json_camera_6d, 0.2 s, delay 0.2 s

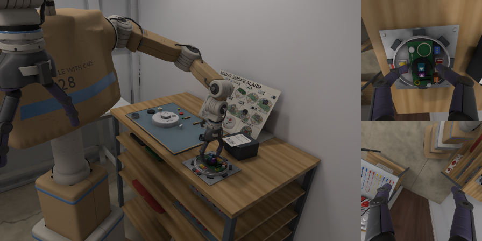R -236 27 462, -5 89 45, 43 -39 81, 126, tips 0 -74 146, 0 74 147. L 131 155 1167, -4 89 45, 81 -23 53, 60, tips 0 39 146, 0 -38 146. Base. Camera 707, 5 -89 -45
{"right": {"position": [-0.236, 0.027, 0.462], "rotation": [-0.902, -0.232, 0.365, 0.430, -0.390, 0.814], "gripper": 0.126, "thumb": [0.000, -0.074, 0.146], "index": [0.000, 0.074, 0.147]}, "left": {"position": [0.131, 0.155, 1.167], "rotation": [-0.580, -0.386, 0.717, 0.813, -0.229, 0.535], "gripper": 0.060, "thumb": [0.000, 0.039, 0.146], "index": [0.000, -0.038, 0.146]}, "base": [0.000, 0.000, 0.000]}

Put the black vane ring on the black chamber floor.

{"right": {"position": [-0.236, 0.028, 0.461], "rotation": [-0.902, -0.232, 0.365, 0.430, -0.389, 0.814], "gripper": 0.126, "thumb": [0.000, -0.074, 0.146], "index": [0.000, 0.074, 0.147]}, "left": {"position": [0.130, 0.112, 1.177], "rotation": [-0.580, -0.386, 0.717, 0.813, -0.229, 0.535], "gripper": 0.061, "thumb": [0.000, 0.039, 0.145], "index": [0.000, -0.038, 0.146]}, "base": [0.000, 0.000, 0.000]}
